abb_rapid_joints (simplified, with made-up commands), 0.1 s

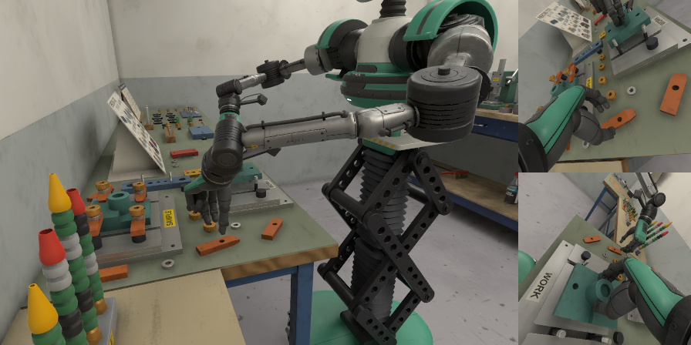R joints 66 55 -77 108 92 -50 -36, 439 -93 107, 6 3 -100, 19 98 4, 40, tips 15 16 125, 24 71 126, 6 71 125, -10 43 56, -22 42 51. L joints 68 43 -76 69 107 -60 -61, 551 182 60, -1 0 -100, -25 97 0, 38, tips 15 -20 125, 24 -73 126, 6 -73 125, -10 -40 66, -22 -39 59. Torso joints 344. Base. Camera 650 775 381, -29 -90 -33, -95 32 -1
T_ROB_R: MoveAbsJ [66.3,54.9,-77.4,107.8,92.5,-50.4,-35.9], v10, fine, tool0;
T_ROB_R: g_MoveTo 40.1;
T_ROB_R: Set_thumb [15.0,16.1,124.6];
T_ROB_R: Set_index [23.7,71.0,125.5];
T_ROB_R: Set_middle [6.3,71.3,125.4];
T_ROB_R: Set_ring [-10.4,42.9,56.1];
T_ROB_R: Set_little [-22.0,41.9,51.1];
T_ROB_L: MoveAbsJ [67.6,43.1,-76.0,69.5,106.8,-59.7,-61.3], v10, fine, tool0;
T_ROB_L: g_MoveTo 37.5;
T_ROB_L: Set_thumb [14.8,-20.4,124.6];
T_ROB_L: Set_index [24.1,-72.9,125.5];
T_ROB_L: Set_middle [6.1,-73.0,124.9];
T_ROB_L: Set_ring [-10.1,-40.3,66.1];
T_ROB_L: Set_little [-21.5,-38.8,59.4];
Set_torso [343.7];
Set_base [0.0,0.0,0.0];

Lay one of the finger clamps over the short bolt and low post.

T_ROB_R: MoveAbsJ [66.1,55.5,-77.6,109.1,90.4,-49.1,-34.7], v60, fine, tool0;
T_ROB_R: g_MoveTo 25.0;
T_ROB_R: Set_thumb [18.8,57.7,110.2];
T_ROB_R: Set_index [21.4,49.4,119.1];
T_ROB_R: Set_middle [5.0,51.2,116.9];
T_ROB_R: Set_ring [-10.7,42.5,55.6];
T_ROB_R: Set_little [-21.6,41.9,51.2];
T_ROB_L: MoveAbsJ [67.5,43.0,-76.0,69.4,106.7,-59.6,-61.3], v10, fine, tool0;
T_ROB_L: g_MoveTo 37.3;
T_ROB_L: Set_thumb [14.9,-20.7,124.6];
T_ROB_L: Set_index [24.0,-73.0,125.5];
T_ROB_L: Set_middle [6.2,-73.0,124.9];
T_ROB_L: Set_ring [-10.2,-40.2,65.4];
T_ROB_L: Set_little [-20.6,-38.9,59.0];
Set_base [0.1,0.1,0.0];
